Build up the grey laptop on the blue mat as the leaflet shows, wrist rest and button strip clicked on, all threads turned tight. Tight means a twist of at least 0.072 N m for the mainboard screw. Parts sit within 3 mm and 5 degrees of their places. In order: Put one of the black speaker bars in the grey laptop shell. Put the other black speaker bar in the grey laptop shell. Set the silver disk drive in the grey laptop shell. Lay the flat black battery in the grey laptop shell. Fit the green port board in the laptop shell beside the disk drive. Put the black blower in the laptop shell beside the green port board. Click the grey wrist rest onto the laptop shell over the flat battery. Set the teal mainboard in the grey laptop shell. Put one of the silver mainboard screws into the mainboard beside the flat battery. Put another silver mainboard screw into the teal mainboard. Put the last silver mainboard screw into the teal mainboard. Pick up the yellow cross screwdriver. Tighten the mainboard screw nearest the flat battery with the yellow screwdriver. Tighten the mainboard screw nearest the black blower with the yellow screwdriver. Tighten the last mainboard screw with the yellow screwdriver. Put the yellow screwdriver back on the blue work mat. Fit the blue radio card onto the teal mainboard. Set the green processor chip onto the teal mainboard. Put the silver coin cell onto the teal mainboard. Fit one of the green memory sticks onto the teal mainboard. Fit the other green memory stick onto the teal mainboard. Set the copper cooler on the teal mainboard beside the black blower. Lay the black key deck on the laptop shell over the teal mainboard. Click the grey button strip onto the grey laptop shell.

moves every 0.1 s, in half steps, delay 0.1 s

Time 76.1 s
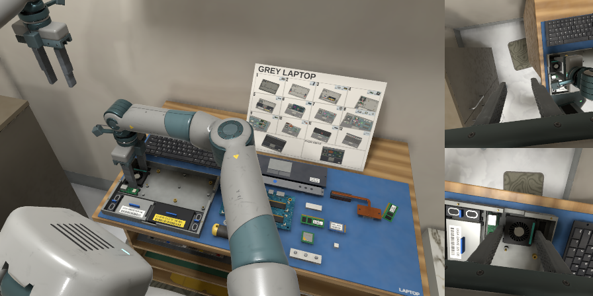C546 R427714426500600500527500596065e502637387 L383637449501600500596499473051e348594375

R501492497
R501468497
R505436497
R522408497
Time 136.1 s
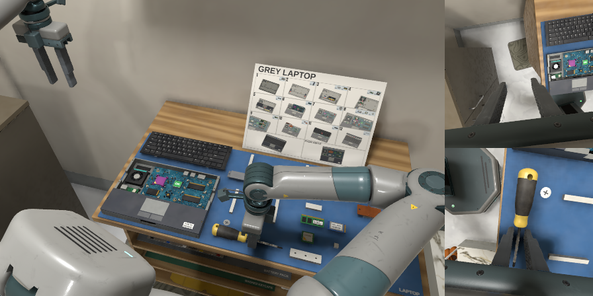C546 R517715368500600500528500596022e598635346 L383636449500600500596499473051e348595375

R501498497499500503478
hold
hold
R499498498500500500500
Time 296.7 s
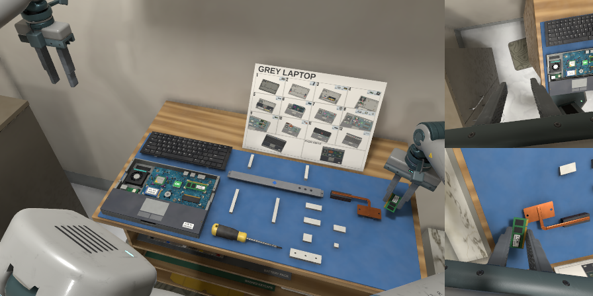C546 R619701393500600500423499564029e617638307 L384636449500600500596500472049e350591374

R360482508500532500500e491486530
R350500511500534500500
R345506511498534501500
R344508510499534503500
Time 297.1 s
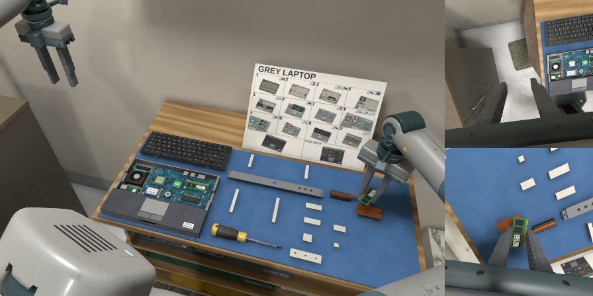C546 R598697394501600500435500576029e616635310 L384636450500600500596500472049e350590374

R344508510499534503500
R344508510501534502500e474492569
R345508511501534502500e468488577
R345506511501534502500
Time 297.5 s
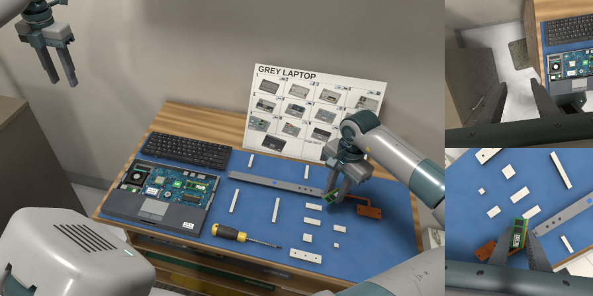C546 R574699396501600500450500586029e613635319 L384637450500600500596500472049e350590374

R347506510499534503500
R346506508499534503500
R346508508500534500500
R347508510500534500500e435492603
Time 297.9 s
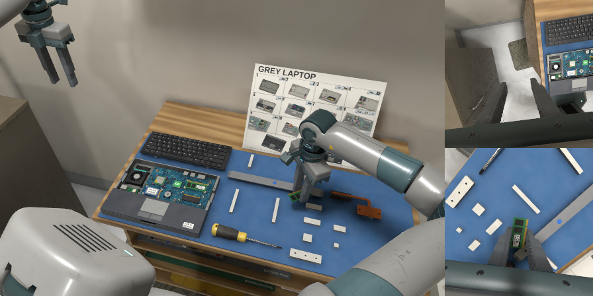C546 R550700398500600500467500594029e607633332 L384637450500600500596500472049e350590374

R347508510500534500500e427488603
R347508510501534502500
R347508510501534502500
R347508510501534502500
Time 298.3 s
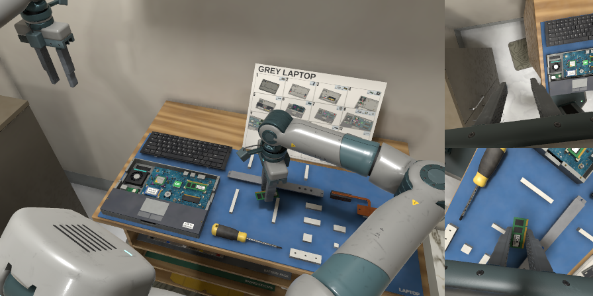C546 R526702399501600500485500599029e596631348 L384637450500600500596500472049e350591374

R347508510501534502500
R345508511501534502500e389498596
R347508510501534502500e382498590
R347508510501534502500e378496584
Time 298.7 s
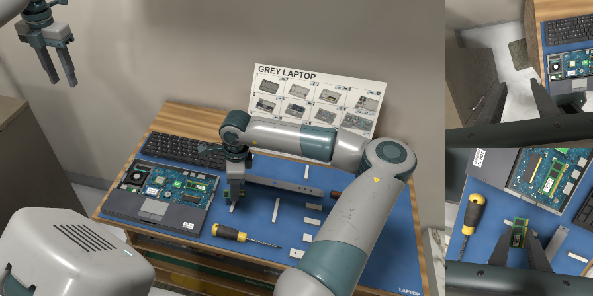C546 R501704401500600500503500600029e580631364 L384637450500600500596500472049e350591374

R353508508501534502500e377498575
R365506508501530502500
R392504506501524502500
R423502504501516502500
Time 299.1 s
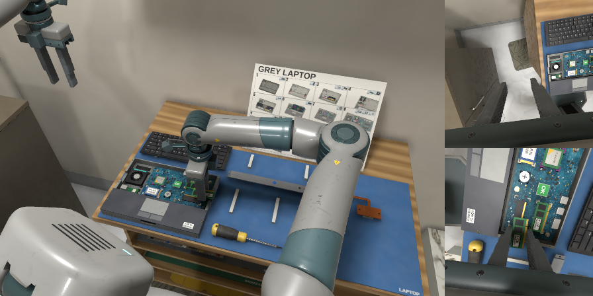C546 R478705403500600500521500598029e561630376 L383637450500600500596500472049e350590374

R457502501501510502500
hold
hold
hold
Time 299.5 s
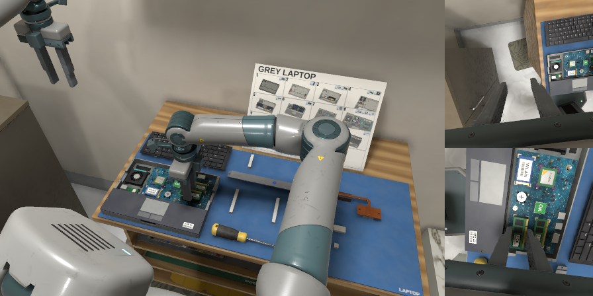C546 R471706403500600500527500596029e552630380 L383637450500600500596500472049e350590374

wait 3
R503498498
R506498498
hold
hold
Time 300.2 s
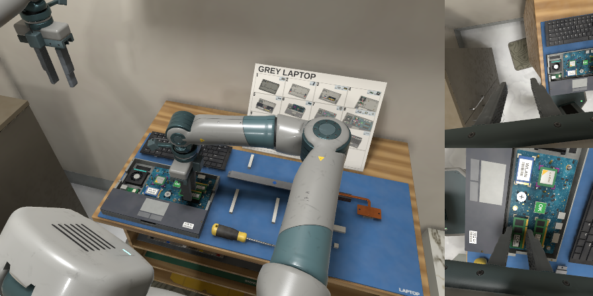C546 R471706403500600500527500596029e552630380 L383637450500600500596500472049e350590374

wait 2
R502512499
R502524499
R501530497
R501524497
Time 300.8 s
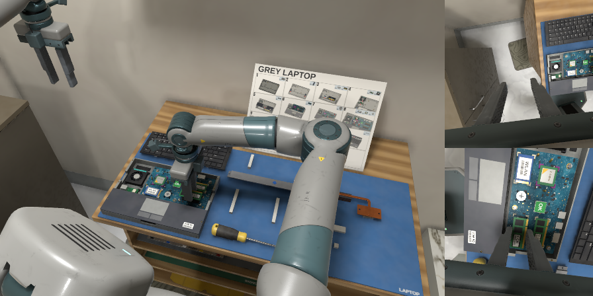C546 R471707403500600500527500596029e553631380 L383637450500600500596500472049e350590374

R501518497
R501514497
hold
R502504499
